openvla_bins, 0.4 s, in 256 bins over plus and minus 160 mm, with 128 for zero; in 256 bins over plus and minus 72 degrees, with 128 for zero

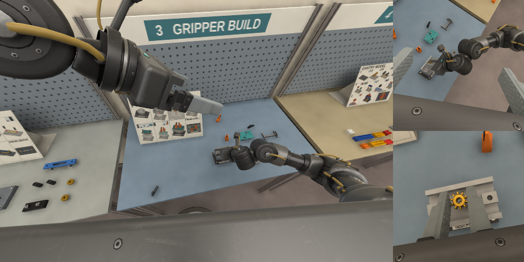R 160 98 725, -12 -4 99, 98 -15 11, 22. L -1 -75 256, 72 6 69, 52 61 -60, 110. Base. Camera 1611, 0 -59 -80

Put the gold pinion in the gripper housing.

128 129 129 128 128 128 0 128 128 128 128 128 128 255 128 128 128
